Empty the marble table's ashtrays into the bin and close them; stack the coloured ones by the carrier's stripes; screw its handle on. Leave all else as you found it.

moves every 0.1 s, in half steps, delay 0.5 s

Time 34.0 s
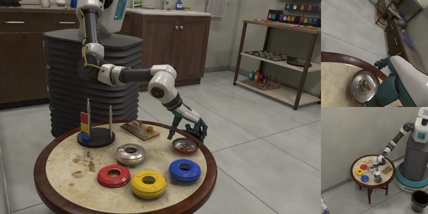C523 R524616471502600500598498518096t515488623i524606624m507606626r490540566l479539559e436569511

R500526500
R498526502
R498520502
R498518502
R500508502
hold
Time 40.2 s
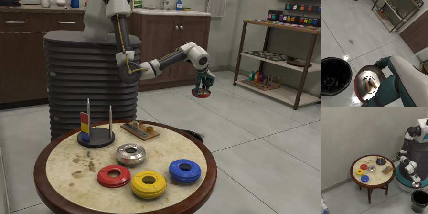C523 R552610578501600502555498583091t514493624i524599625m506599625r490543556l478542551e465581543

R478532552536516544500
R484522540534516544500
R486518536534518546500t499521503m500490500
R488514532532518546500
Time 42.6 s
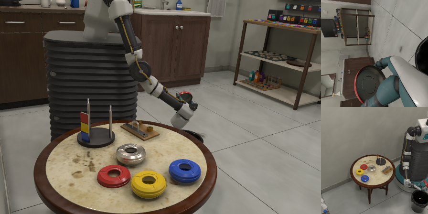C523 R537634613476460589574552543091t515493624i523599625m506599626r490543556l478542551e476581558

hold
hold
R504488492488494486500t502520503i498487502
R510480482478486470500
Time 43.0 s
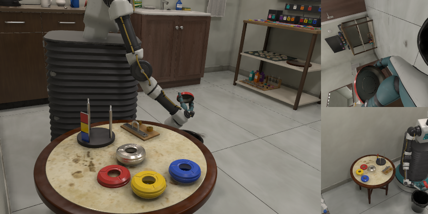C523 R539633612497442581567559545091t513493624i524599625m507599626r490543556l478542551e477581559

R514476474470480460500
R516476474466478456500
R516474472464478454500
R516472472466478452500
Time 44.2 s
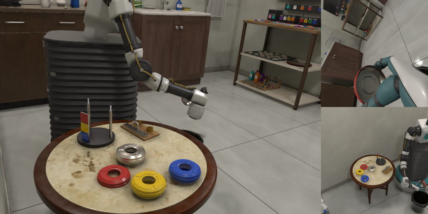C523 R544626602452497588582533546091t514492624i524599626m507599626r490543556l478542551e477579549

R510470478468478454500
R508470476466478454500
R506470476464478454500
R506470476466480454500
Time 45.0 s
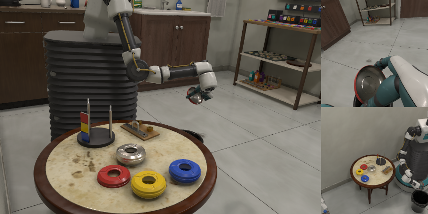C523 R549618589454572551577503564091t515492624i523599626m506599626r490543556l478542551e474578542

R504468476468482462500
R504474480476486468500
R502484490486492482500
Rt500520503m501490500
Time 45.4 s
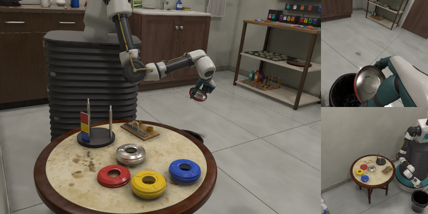C523 R551614583473592528567497574091t515492624i523599626m506599626r490543556l478542551e470579541

hold
hold
B500500497
B500500487
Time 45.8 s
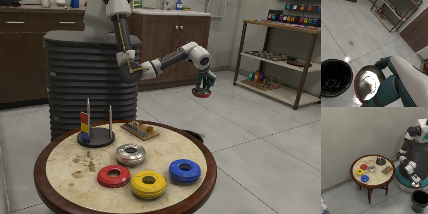C523 R553608577500600503556497583091t515492624i523599626m506599626r490543556l478542551e466580542

B500500473
B500500458
B500500446
Rt499520503 B500500436
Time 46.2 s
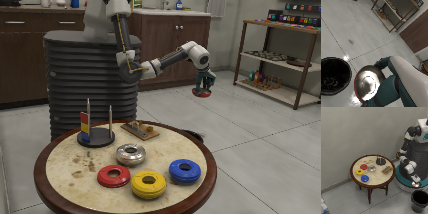C523 R553608577501600502555498583091t515492624i523599626m506599626r490543556l478542551e466580542

B500500430
B500500426
B500500425
B500500428
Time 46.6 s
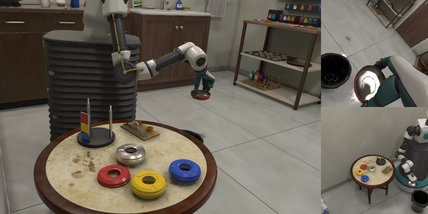C523 R550608564501600502563498578091t515492624i523599626m506599626r490543556l478542551e461580539

R498496502498500500500 B500500432
B500500441
R500496502 B500500452
B500500464
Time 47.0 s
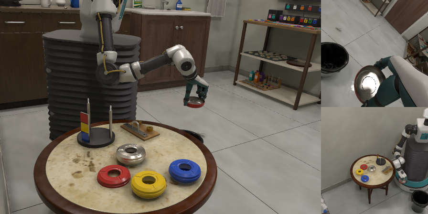C523 R537608538501600502578498563091t514492624i523599626m506599626r490543556l478542551e446580532

B500500478
hold
hold
hold
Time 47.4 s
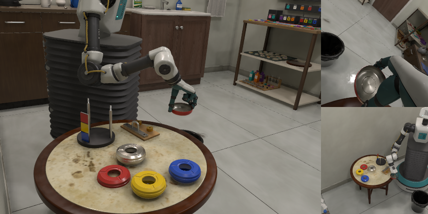C523 R522608517501600501588498547091t514492624i523599626m506599626r490543556l478542551e430580528

hold
hold
R502502484500504500500
R508508462500508500500
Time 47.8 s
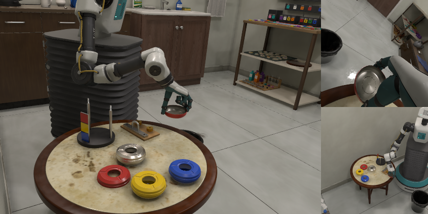C523 R516608511501600501591498542091t514492624i523599626m506599626r490543556l478542551e424580528

R514516436500512500500
R518522420500514500500
R518524410500516500500
R518524408498518498500t501520504
R518524408498518498500
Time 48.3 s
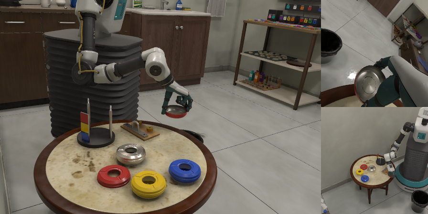C523 R517608511501600501591498541091t514492624i523599626m507599626r490543556l478542551e424580527

R520524408498518500500
R518524418498516500500
R514526434498512500500
R506526464
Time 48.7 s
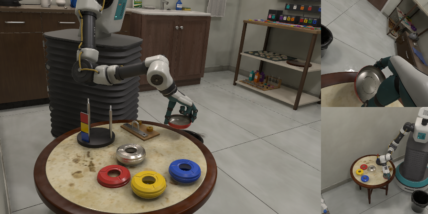C523 R520613495501600501595499533091t514492624i523599626m507599626r490543556l478542551e427576519

R502522490498502498500
R500512502
hold
R498498502500500500500t502520504i499488502
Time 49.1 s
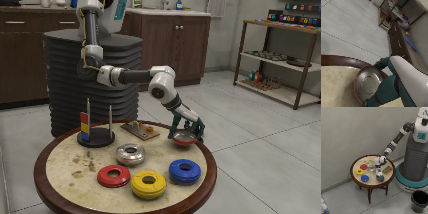C523 R524619476501600501598499520092t514491624i523598626m507598626r490543556l478542551e435571513

hold
hold
Rt501510502i499494501m500495500
Rt499500500i500499500m500499500
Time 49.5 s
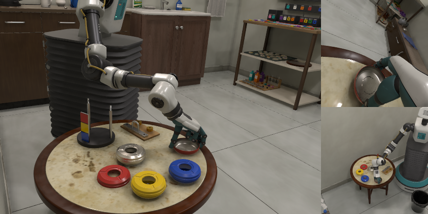C523 R525624470502600500598498518092t514491624i523598626m507598626r490543556l478542551e438570513

Rt500498499i500502500m500502500
Rt500497499i500504500m500505500
R500494502m500505500
Ri500502500
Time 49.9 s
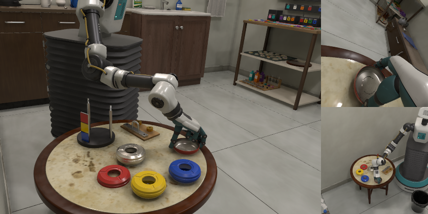C523 R525624470502600500598498518092t515491624i524599626m507598626r490543556l478542551e439570513

Ri500503499m500503500r500499504l500499503
hold
Rm500502500r500498507l501498506
Rr500499504l500499503
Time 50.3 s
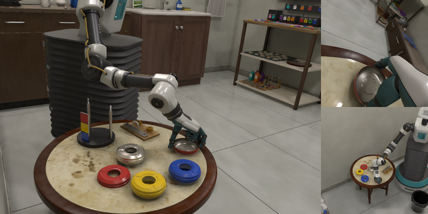C523 R525625471502600500598498518096t515488623i524602625m506602626r490543556l478542551e438570513

hold
Rr500500502l500500502
Rr500500502
Rr500500502
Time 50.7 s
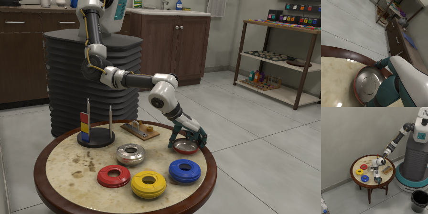C523 R525624471502600500598498518096t515487623i524604625m507605626r490542559l478541553e438570513

Rr500500502l501500502
hold
hold
hold
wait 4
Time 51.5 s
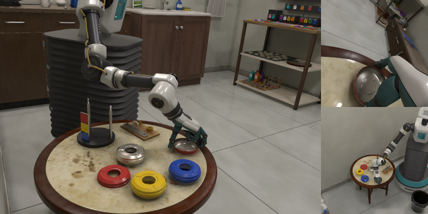C523 R525624471502600500598498518096t515487623i524605625m507606626r490541565l479539559e438570513

hold
R500494502
R498480502500502500500
R496460500
R488450494500514500500
R478450484500530500500
R466464476500544500500
R462480470500552500500
R460492470500556500500
R458494468500556500500
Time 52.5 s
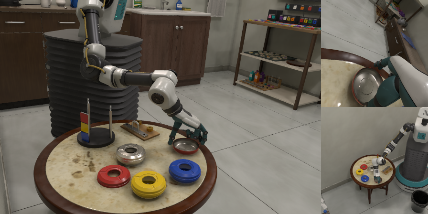C523 R525620470502600500599498516096t515487623i524605625m507606626r490541566l479539559e437570512

R456496468500556500500
R458496468498558500500
R458498468498558500500
R458498470500558500500
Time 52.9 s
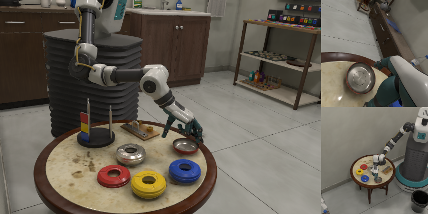C523 R518614465502600500599498484096t515487623i524605625m507606626r490541566l479539559e427570510

R458496468500556500500
R458496468500558500500
R458496468500558500500
R458496470498558500500
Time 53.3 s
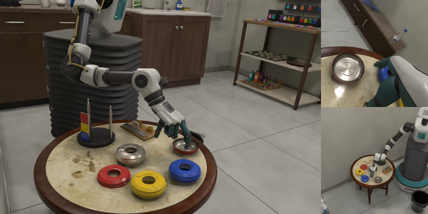C523 R511614459502600499587498450096t515487623i524605625m507606626r490541566l479539559e419571511

R458496468498556500500
R458496468500556500500
R458496468500558500500
R458498470500558502500
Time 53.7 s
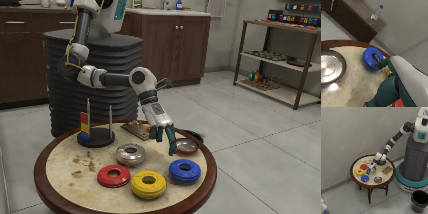C523 R501614451501600499555498416096t515487623i524605625m507606626r490541566l479539559e416571512

R458496470500558502500
R458496468500556500500
R458496468498556500500
R458496468500556502500
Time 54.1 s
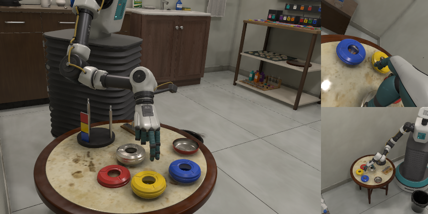C523 R492614444501600498517498401096t515487623i524605625m507606626r490541566l479539559e418571512

R458496468500556502500
R458494468500556500500
R458496468498558500500
R458496468498558500500
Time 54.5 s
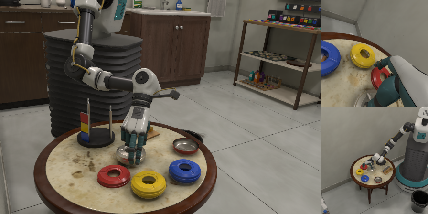C523 R483614437500600498476498403096t515487623i524605625m507606626r490541566l479539559e423570511

R462500472500550502500
R472510480500534502500
R484512492500520500500
R492506500
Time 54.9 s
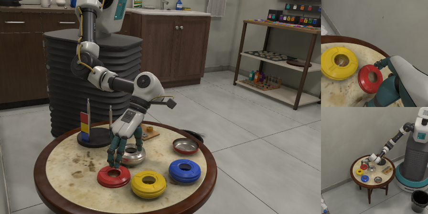C523 R475614430499600498439498421096t515487623i524605625m507606626r490541566l479539559e430568507

hold
R498496502
hold
hold
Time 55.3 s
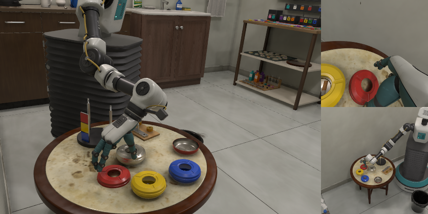C523 R468615424498600499418497442096t515487623i524605625m507606626r490541566l479539559e439563504

hold
hold
hold
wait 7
R496510502
